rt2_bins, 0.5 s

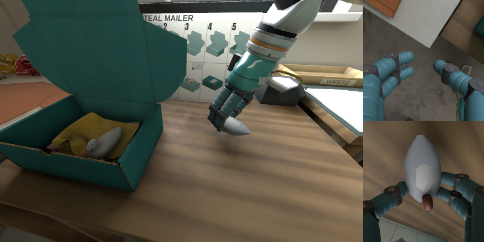R 406 -173 55, 15 14 -98, -43 90 7, 37, tips 0 -27 145, 12 29 147, -12 24 146. L 333 381 135, 16 8 -98, 10 -99 -6, 26, tips 0 22 146, 12 -21 147, -12 -21 147. Base. Head -12 38. Camera 189 -18 239, 77 -16 -61, -21 -98 0

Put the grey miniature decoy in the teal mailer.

0 95 168 129 132 126 100 211 128 128 128 128 128 128 128 128 128 128 128 128 128 128 128 203 128 128 128 128 128 128 128 128 128 128 128 128 128 128
